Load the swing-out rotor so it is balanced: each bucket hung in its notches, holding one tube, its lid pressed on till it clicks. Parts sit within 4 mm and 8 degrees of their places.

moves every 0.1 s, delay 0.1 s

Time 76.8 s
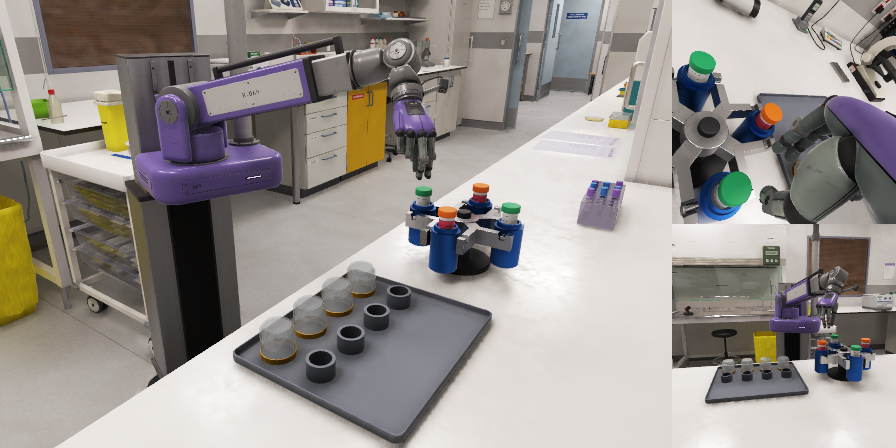C522 R541565483501600500512500401036t515521622i524572623m506573623r492529568l483530558e509521518

R470519463t500489500i500511500m500511500r499501508l500500507
R471522464r500501507l499502508
R472524464r500501504
R472526465r500501502l500501503
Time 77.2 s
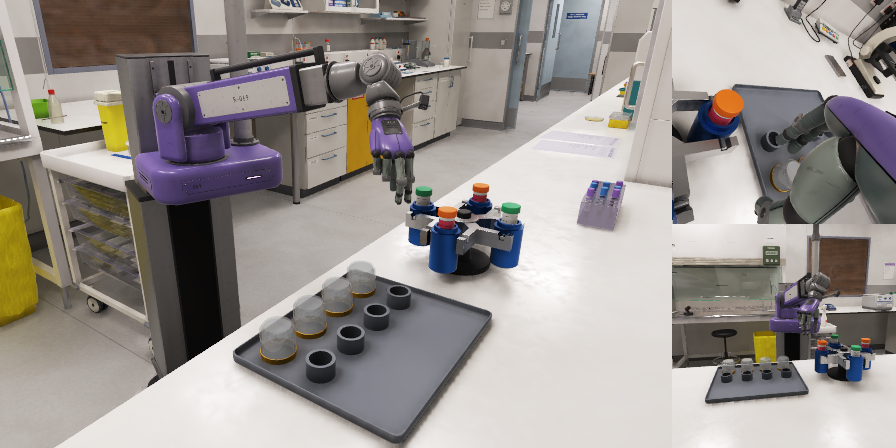C522 R528574467501600501512501401059t515510622i524584623m506584623r491530577l482531567e498529506

R472526466499501501500l500501502
R474526468
R476526471
R482523479
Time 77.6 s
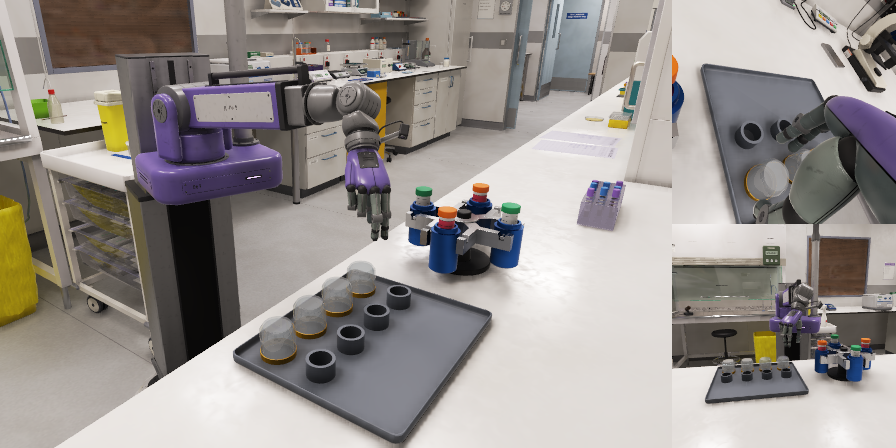C522 R517585453500600501511500401060t515509622i524585623m506585623r491531578l482532570e489538495

R489519487
R495511494
hold
hold
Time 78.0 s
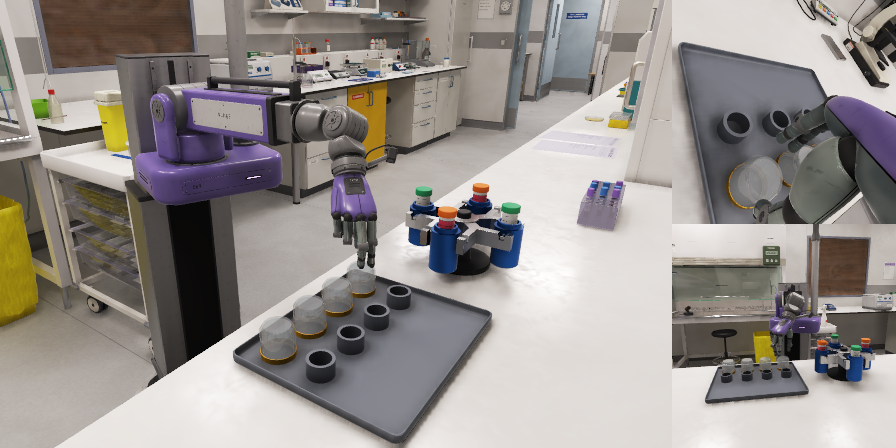C522 R513592448500600500511500401060t515509622i524585623m506585623r491531578l482532570e487543492

hold
R498507501
R498514501
R499519500
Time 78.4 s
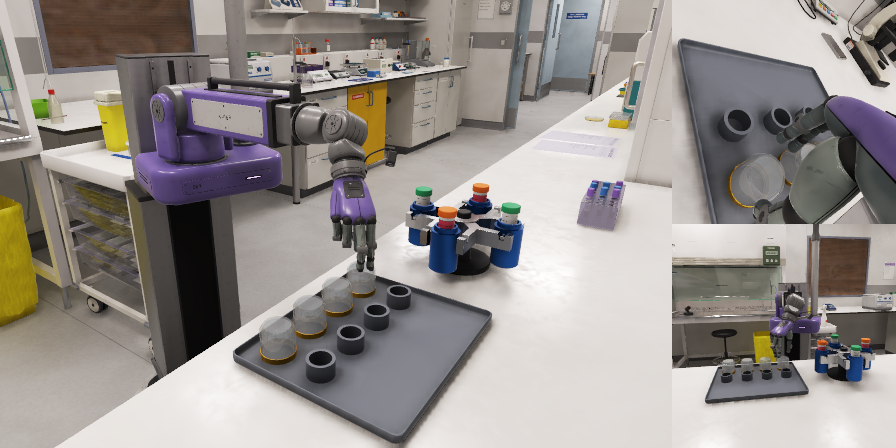C522 R513595448500600500511500401060t515509622i524585623m506585623r491531578l482532570e487545493

R499520500
R499514500
R499507500t500502500i500501500m500498500
R499502500t500505500i500498500m500494500
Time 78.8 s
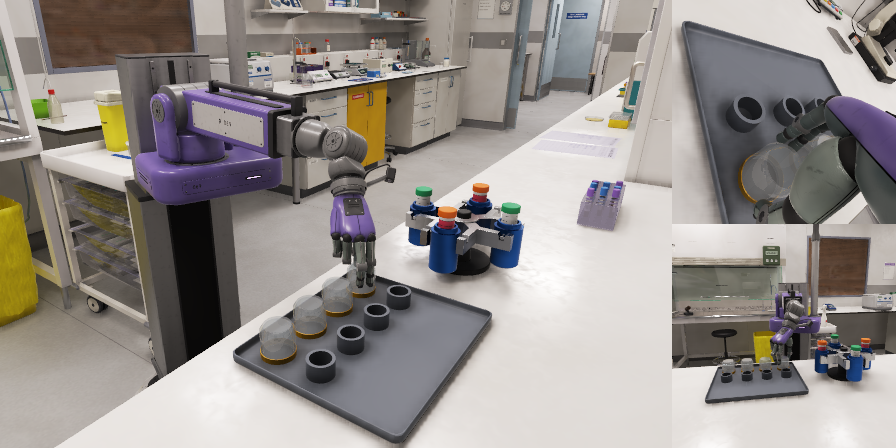C522 R513602448500600500511500401060t515509622i524585623m506585623r491531578l482532570e487550493

Rt500509500i500494500m500491500
Rt500511500i500491500m500489500
Ri500492500m500494500
R499500500t500495500i500494500m500499499
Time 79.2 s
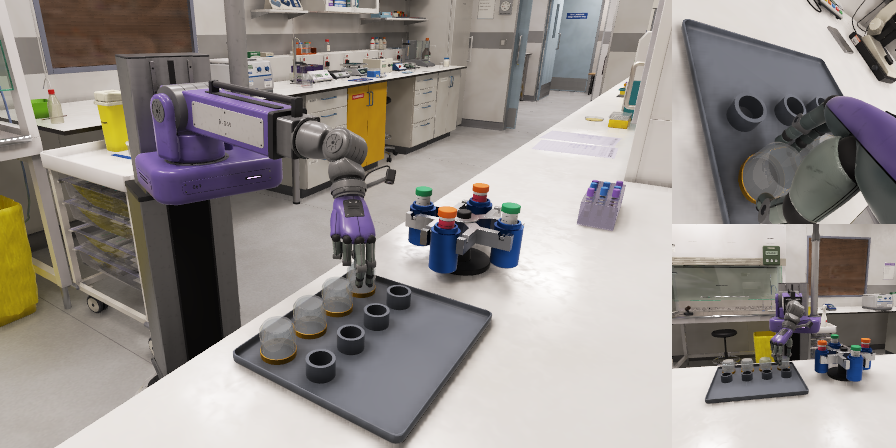C522 R513602448500600500511500401048t515515623i524578623m506578624r491531578l482532570e487551493

Rt501509498i499500500m500491497r500500498l501500500
R499498500t502524493i499494499m500485495r500499496l501499497
R499490500t504537488i498489499m500481494l502499496
R499479500t503534489i499487498r500499496
R499466501t503535488i498483497m499476493r500499496l502500496
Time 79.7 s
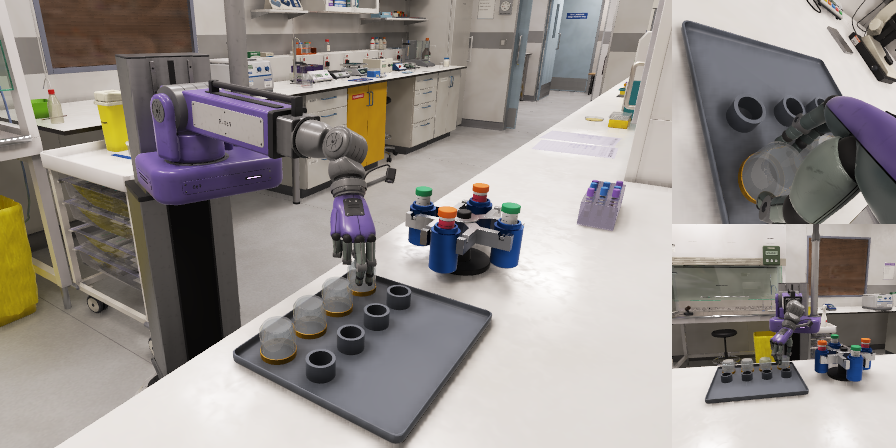C522 R513599448500600500511500401045t515517622i524578623m506577623r492531575l483531566e487547493

R501457502r500499496l501499496
R507454506r500499496l501499496
R514455511t503536487i499484498r500499496l500499496
R522460518i499485498m500478493r500499496
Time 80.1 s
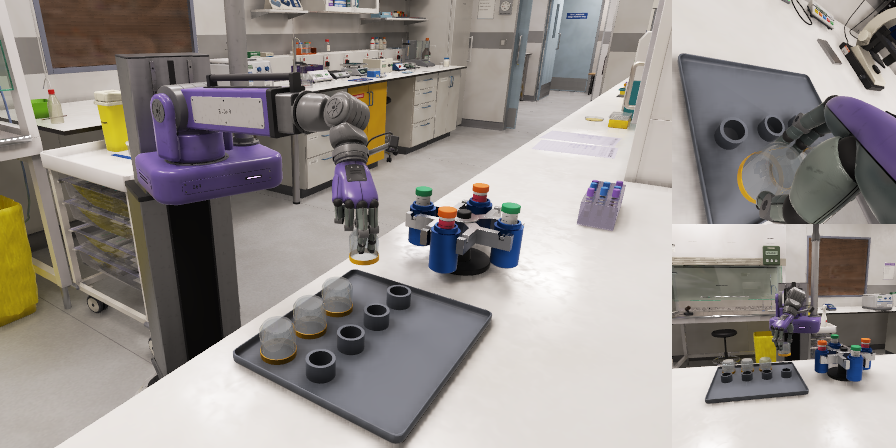C522 R514584450500600500511500401045t515517622i523577623m505576623r492530572l483531562e488536494

R529467523r500499496l500500497
R534474527t502536487r500499496
R537480529
R538486530i499484498r500500497l501501499
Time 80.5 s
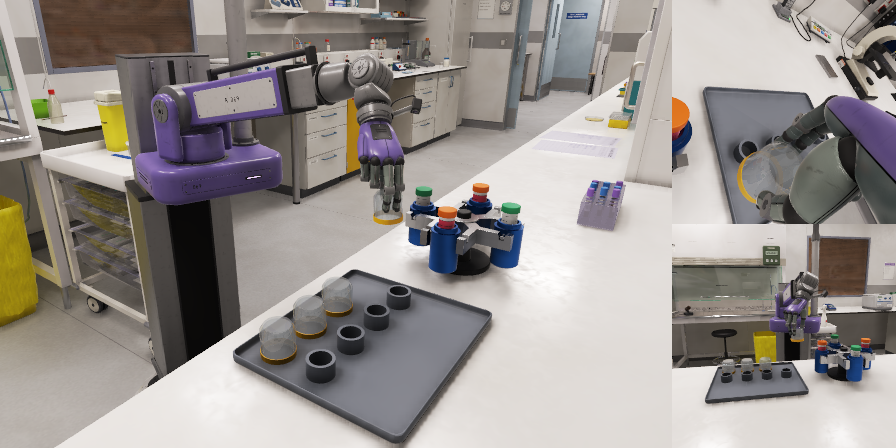C522 R526569459500600500511500401045t515517622i523578623m505576624r492528567l483530558e499524500

R539490530
R539492531
R538493531r500501497
R539494531501499500500
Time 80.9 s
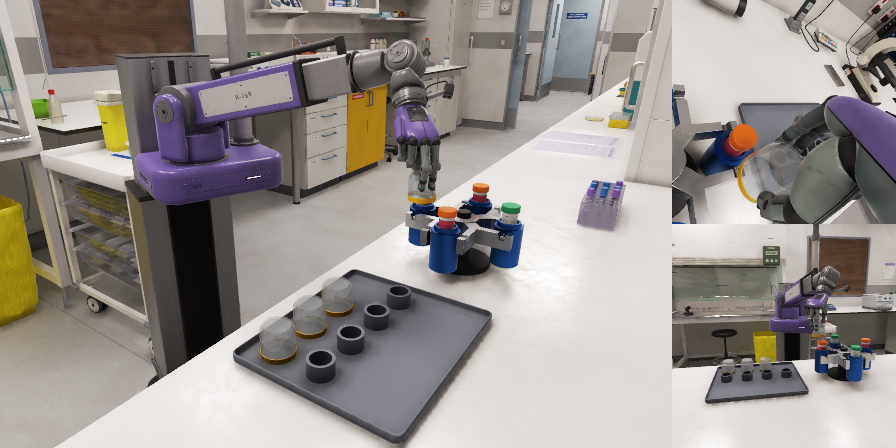C522 R546564473500600499511499401045t515517622i524578623m505576624r492528565l484531557e519519513

R539494531
R539495531
R538496531
R538498530
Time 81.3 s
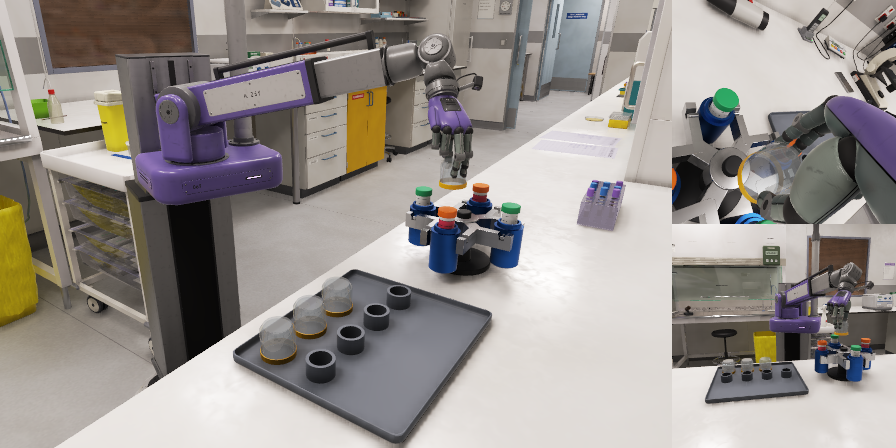C522 R564562487499600500512500401045t515517622i524578623m505576624r492529564l483531556e536517523

R534500527
R526504521
R516507514
R507505507
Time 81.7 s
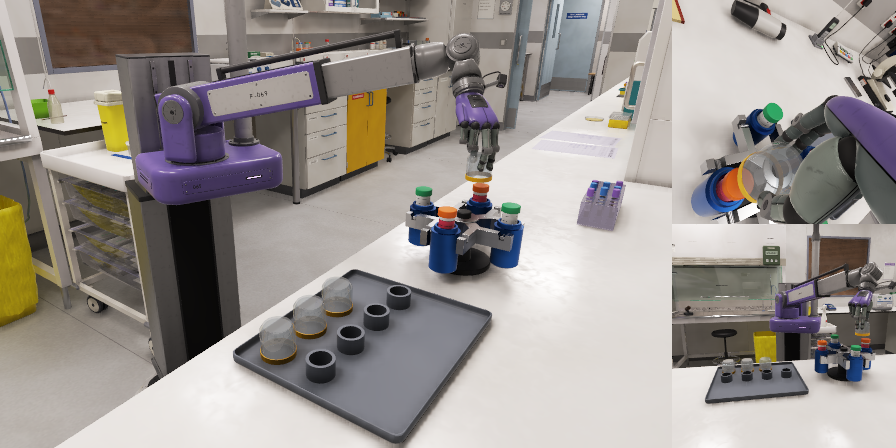C522 R577563496499600500512500401045t515517622i524578623m505576624r492529564l483531556e546518529

hold
hold
hold
R499502500500500500500
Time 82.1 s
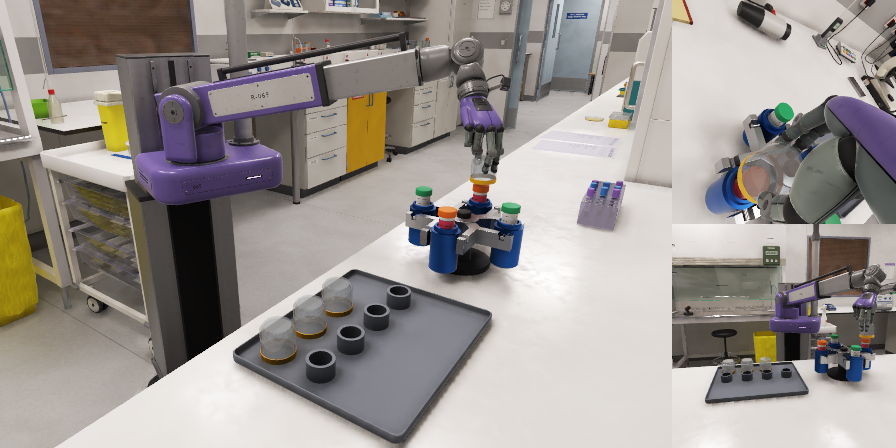C522 R579565498500600500512500401045t515517622i524578623m505576624r492529564l483531556e548519530

R498507500
R498514500500500501500t501535487m500477492
R498519500
R499517500
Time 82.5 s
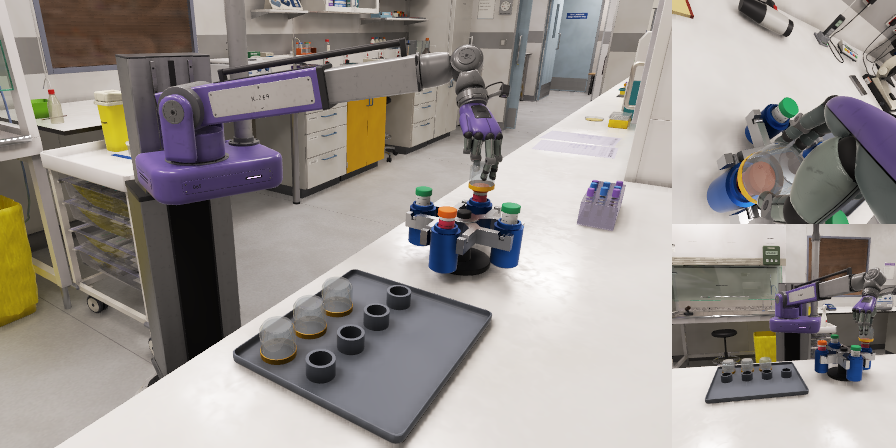C522 R579571498499600500512500401045t513517622i524577623m506576624r492529564l483531556e548524530

R499513500
R499509500
R499508500
R499508500t505536488
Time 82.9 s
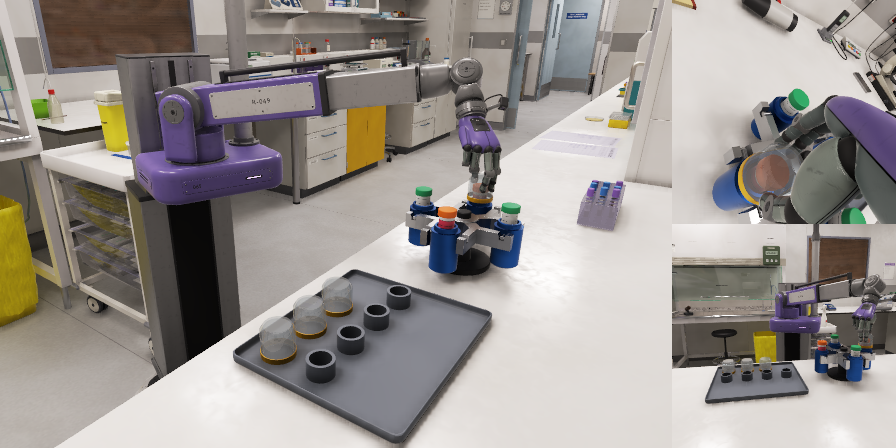C522 R579576498499600500512500401045t513517622i524577623m506576624r492529564l483531556e548528530

R498509499
R498508500
R499510500
hold
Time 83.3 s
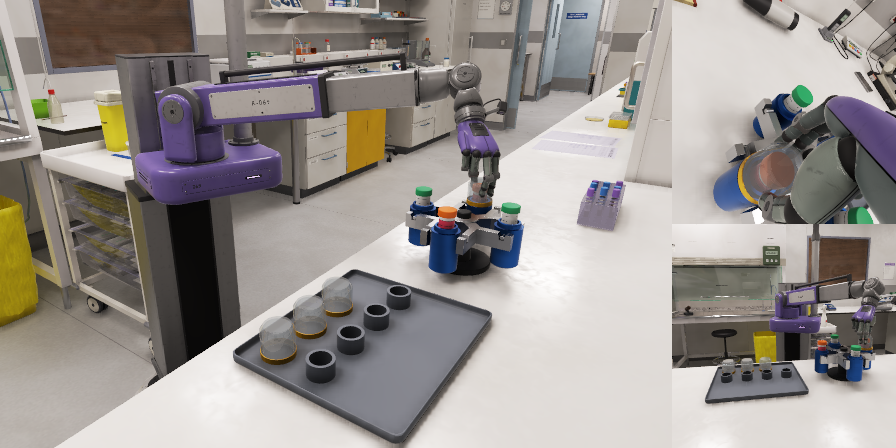C522 R579578498499600500512500401045t513517622i524577623m506576623r492529564l483531556e548530530

hold
R499503500t504527492i498488499m500482495
R499499500t501510499i499496500m500494499r500500499
R498498500t500499500i500501500m500501500r500500501l500500501
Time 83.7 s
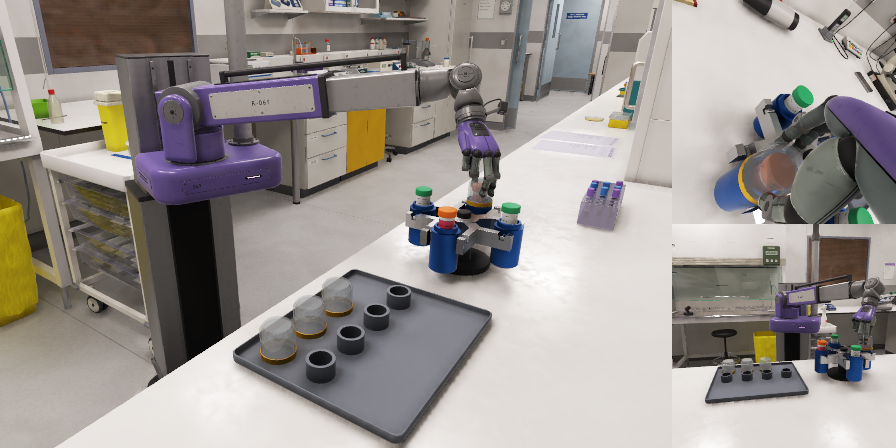C522 R579577498499600500512500401046t513516622i524577623m506577624r492529564l483531556e548530530

R498497500r499500500l499500500
R498489500i500501500r500500499l500500499
R498477499t500500499m500500499r500500499l501500500
R497464497t500498500i500503500m500502500l501500500
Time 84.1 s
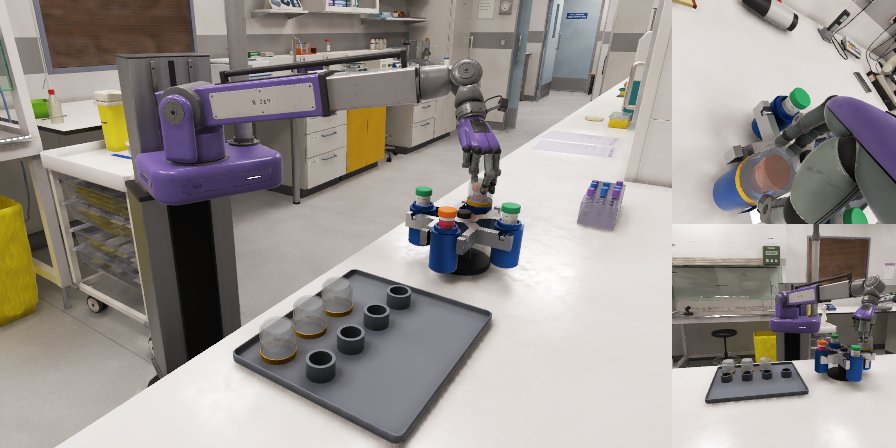C522 R579574498499600500512500401049t513515622i524579623m506578624r492529564l483531556e548528530

R493457494500499500500t500494500i500506500m500506500r500500503l500499504
R480466484t501493500i500507500m500508500l500499507
R468481474500498500500t501496500m500505500r499501509l499500507
R462496468t501499500i500501500l500500506
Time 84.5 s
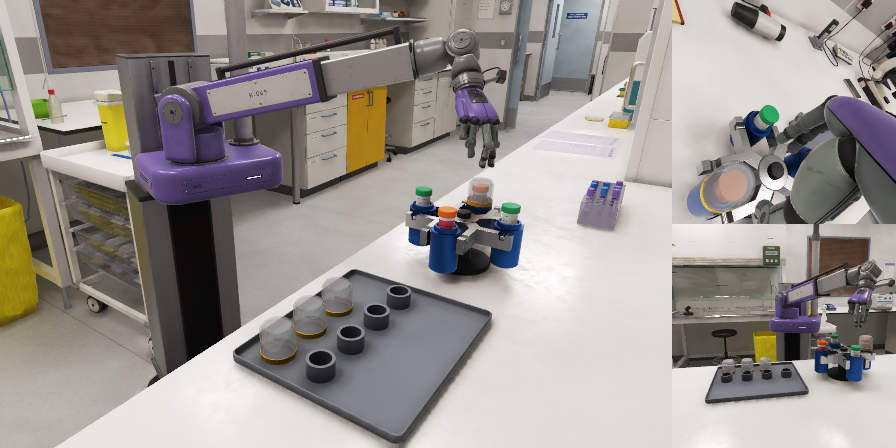C522 R573560493499600500513500401061t514509622i524585623m506585623r492529568l483530560e544515527

R461507466500498500500r499501504l500502508
R461514466t501501500r500502505l500502507
R461516467499499500500r500501503
R460516467499499500500r500501503
